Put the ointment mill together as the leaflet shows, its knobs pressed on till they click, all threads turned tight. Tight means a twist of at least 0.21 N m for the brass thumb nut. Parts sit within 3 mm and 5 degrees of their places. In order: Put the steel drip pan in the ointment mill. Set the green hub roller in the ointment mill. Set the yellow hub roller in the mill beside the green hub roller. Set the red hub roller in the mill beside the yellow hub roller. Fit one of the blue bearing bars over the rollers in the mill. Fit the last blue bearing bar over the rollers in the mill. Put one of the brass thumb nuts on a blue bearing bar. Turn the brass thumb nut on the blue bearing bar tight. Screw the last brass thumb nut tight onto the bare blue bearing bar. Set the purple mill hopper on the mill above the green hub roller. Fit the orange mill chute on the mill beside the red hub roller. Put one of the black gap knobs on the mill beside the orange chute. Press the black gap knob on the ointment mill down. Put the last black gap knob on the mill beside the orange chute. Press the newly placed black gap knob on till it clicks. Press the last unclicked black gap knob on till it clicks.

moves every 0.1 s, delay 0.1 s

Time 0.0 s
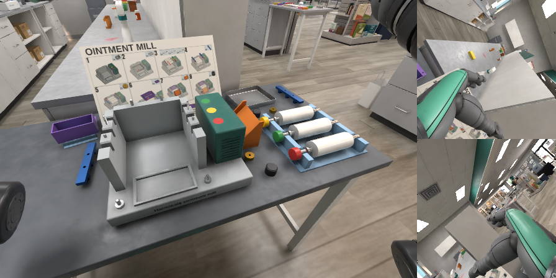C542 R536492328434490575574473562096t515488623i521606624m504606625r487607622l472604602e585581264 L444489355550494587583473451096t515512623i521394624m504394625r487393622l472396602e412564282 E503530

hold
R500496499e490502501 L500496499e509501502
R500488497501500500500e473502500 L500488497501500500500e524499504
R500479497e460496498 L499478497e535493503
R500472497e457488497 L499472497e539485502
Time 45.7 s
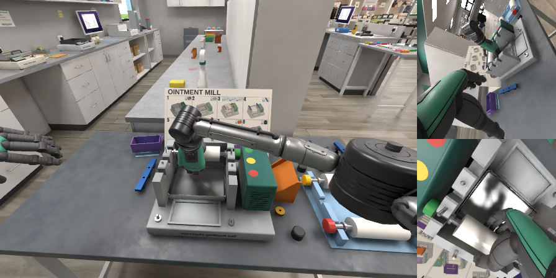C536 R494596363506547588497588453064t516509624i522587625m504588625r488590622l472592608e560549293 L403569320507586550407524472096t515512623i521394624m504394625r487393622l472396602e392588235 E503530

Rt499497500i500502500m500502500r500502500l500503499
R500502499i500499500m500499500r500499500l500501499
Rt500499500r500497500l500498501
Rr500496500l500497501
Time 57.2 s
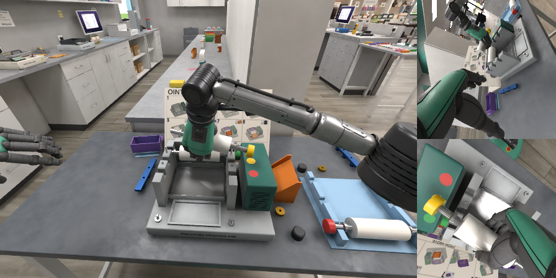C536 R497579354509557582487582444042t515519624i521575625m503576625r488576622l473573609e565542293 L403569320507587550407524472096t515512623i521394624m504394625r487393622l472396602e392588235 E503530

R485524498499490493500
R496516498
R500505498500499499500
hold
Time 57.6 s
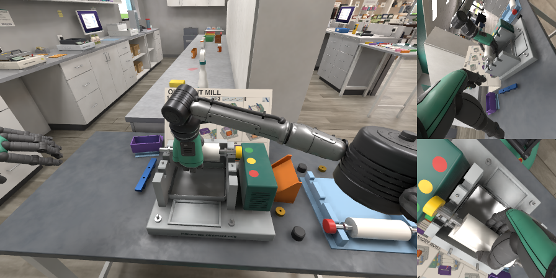C536 R493586354505557582498582443042t514519624i521575625m503576626r488576622l473574609e560544293 L403569320507587550407524472096t515512623i521394624m504394625r487393622l472396602e392588235 E503530

hold
hold
hold
R502500494500500501500
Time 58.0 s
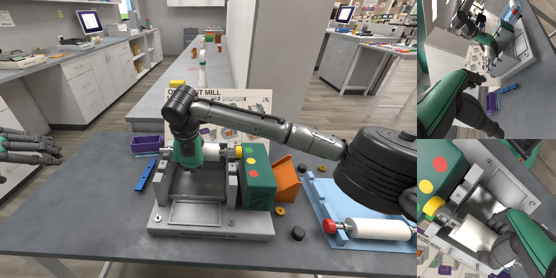C536 R493586354505557582498582443042t514519624i521575625m503576626r488576622l473574609e561544293 L403569320507586550407524472096t515512623i521394624m504394625r487393622l472396602e392588235 E503530

R503502489499500502500
R502502490
R501500495
R499504498
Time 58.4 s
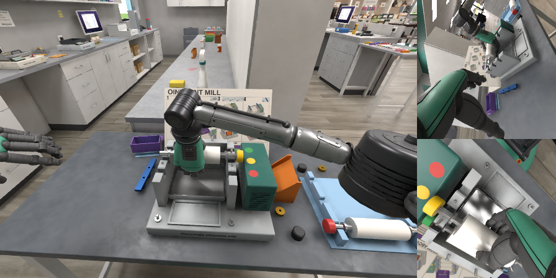C536 R493588351504558581497582442042t514519624i521575625m503576626r488576622l473574609e563545293 L403569320507586550407524472096t515512623i521394624m504394625r487393622l472396602e392588235 E503530

R499509499
R500512499
R500510499
R501506498
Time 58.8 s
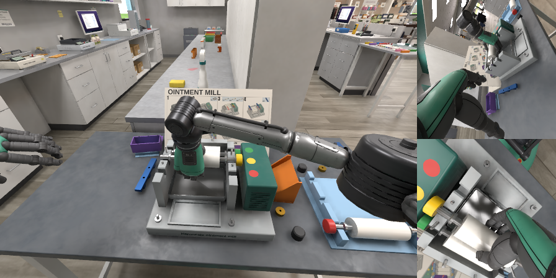C536 R493593351504558581497581442042t514519624i521575625m503576626r488576622l473574609e563548292 L403569320507587550407524472096t515512623i521394624m504394625r487393622l472396602e392588235 E503530

hold
hold
hold
R500501499
R500507500t501540485i500477494m501486496r500494499l500497500
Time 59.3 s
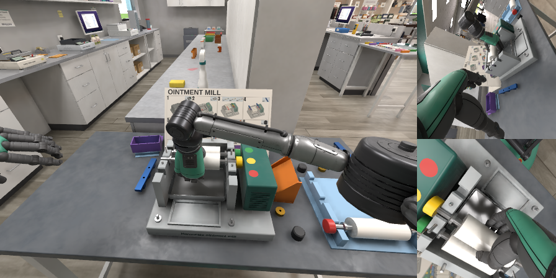C536 R493594351504558581497581442042t514519624i521575625m503576626r488576622l473574609e563548292 L403569320507586550407524472096t515512623i521394624m504394625r487393622l472396602e392588235 E503530

R500507499t499515497i500492499m500495499r500498500l500499500
Rt500499500i500501500m500501500r500501500l500501500
R500498498r500501500l500501500
R500499498t499499500i500499500l500501500
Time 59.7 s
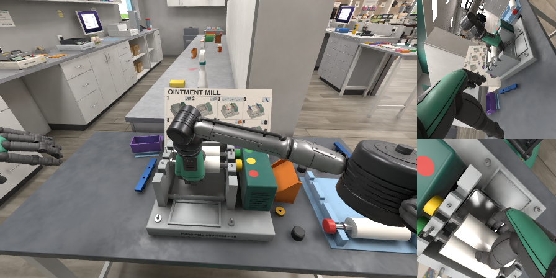C536 R493596351504558581497581442047t515517624i521579626m503579626r488579622l473576609e563549292 L403569320507586550407524472096t515512623i521394624m504394625r487393622l472396602e392588235 E503530

R500499498t499499500i500499500m500499500r500501500l500501500
R500500499t500493500i500504500m500504500r500506500l500507500
R499501499t501489500i500511500m500511499r500512499l501509500
R499502498500500500500t501496500i500507500m501506499r500506499l500505500
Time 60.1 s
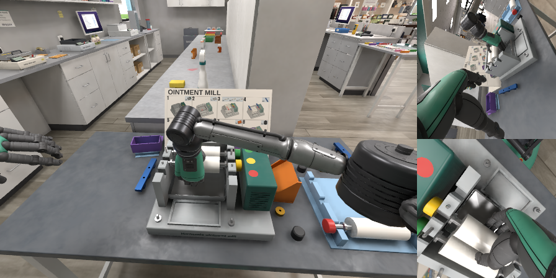C536 R493596351504558582497582442058t514511624i521584626m503584626r488585622l473582609e563549292 L403569320507586550407524472096t515512623i521394624m504394625r487393622l472396602e392588235 E503530

Rt501495500i500507499m501507499r500506500l500507500
R500501498t500497500m500502500r500502500l499506500
Ri500501500m499500500r500501500
Ri500497500m500498500r500498500l500501500
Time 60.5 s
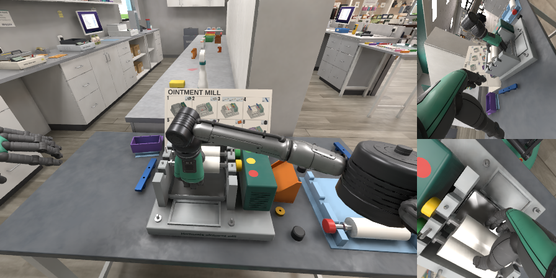C536 R493597350504558582497582442069t515507624i521591625m504589625r487590622l472590609e563550292 L403569320507586550407524472096t515512623i521394624m504394625r487393622l472396602e392588235 E503530

hold
hold
hold
hold
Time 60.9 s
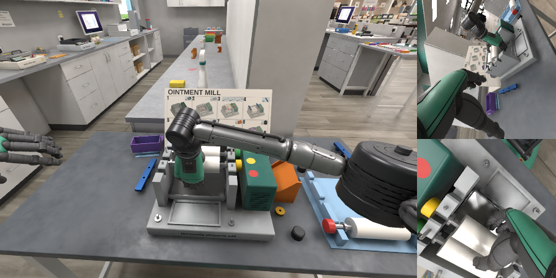C536 R493597350504558581497582442067t515506624i521588625m504588625r488588622l473590609e563550292 L403569320507586550407524472096t515512623i521394624m504394625r487393622l472396602e392588235 E503530

R500500500
hold
hold
R500500499
hold
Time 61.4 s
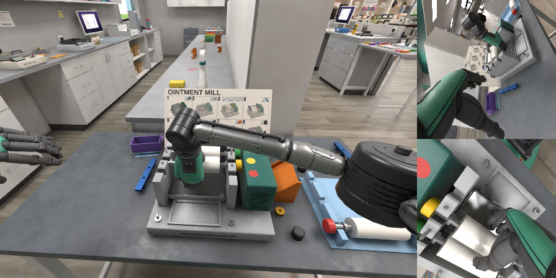C536 R493597350504558581497582442067t515506624i521588625m504588625r488588622l473590609e563550292 L403569320507586550407524472096t515512623i521394624m504394625r487393622l472396602e392588235 E503530

hold
R500493491
R500486482e507492501
R499478477
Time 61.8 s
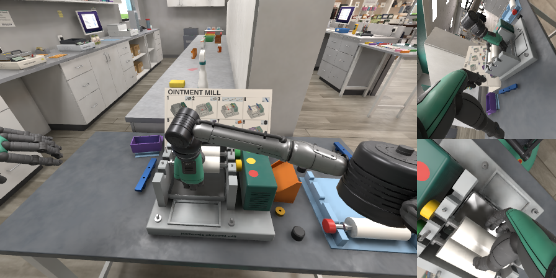C536 R492594346504558581497582442067t515506624i521588625m504588625r488588622l473590609e564549292 L403569320507586550407524472096t515512623i521394624m504394625r487393622l472396602e392588235 E503530

R500472479
R499460486
R500452495
R499456499
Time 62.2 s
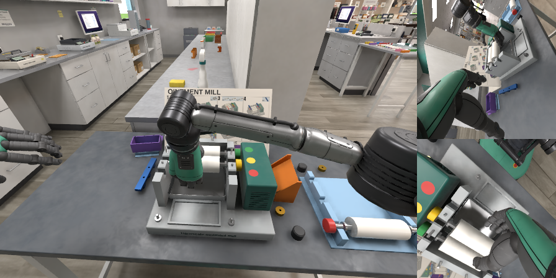C536 R492577341504558582497582442067t515506624i521588625m504588625r488588622l473590609e565542293 L403568320507586550407524472096t515512623i521394624m504394625r487393622l472396602e392588235 E503530

R499467500
R500482500
R501493501
hold
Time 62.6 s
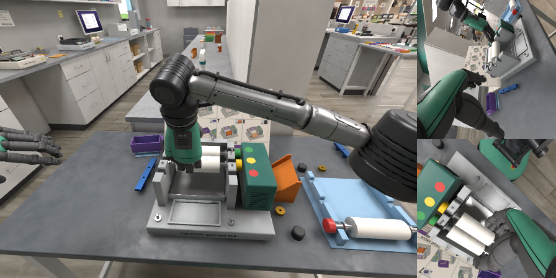C536 R492570341504558581497582442067t515506624i521587625m504588625r488588622l473590609e564538293 L403569320507586550407524472096t515512623i521394624m504394625r487393622l472396602e392588235 E503530

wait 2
R502500500
R506500503500503501500
R514500507501507503500e511497498
R522500511501511504500e517495497
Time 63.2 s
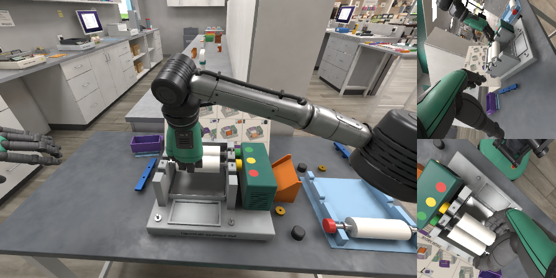C536 R495571342507558581493582443067t515506624i521587625m504588625r488588622l473590609e566538293 L403569320507586550407524472096t515512623i521394624m504394625r487393622l472396602e392588235 E503530

R531500513501514505500e524494495
R538501515501517506500e527496494
R545499517502520508500e532495491
R552500517502524509500e536495488
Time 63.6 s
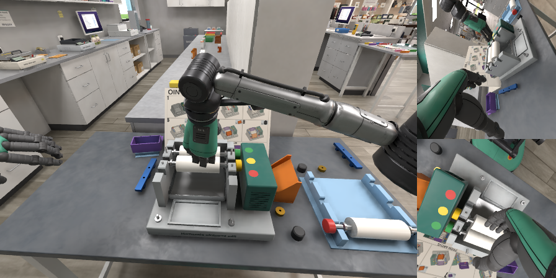C536 R508571347519557580477582447067t515506624i521587625m504588625r488588622l473590609e577536290 L403569320507586550407524472096t515512623i521394624m504394625r487393622l472396602e392588235 E503530

R560500516503527510500e540494484
R566500514503529512500e543494480
R570499511503531513500e545494475
R574499507503534515500e545494470
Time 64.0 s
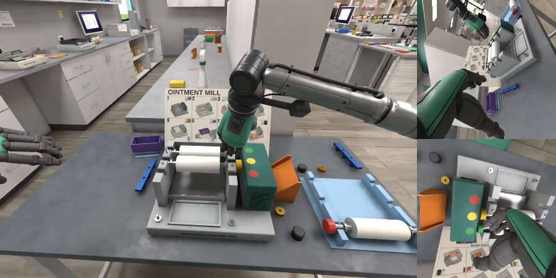C536 R533571353540558571447578465067t515506624i521587625m504588625r488588622l473590609e594534282 L403569320507586550407524472096t515512623i521394624m504394625r487393622l472396602e392588235 E503530

R577499502504536516500e545496465
R578499497505537517500e545496458
R578500491505537518500e542498454
R577498487505538520500e537497452
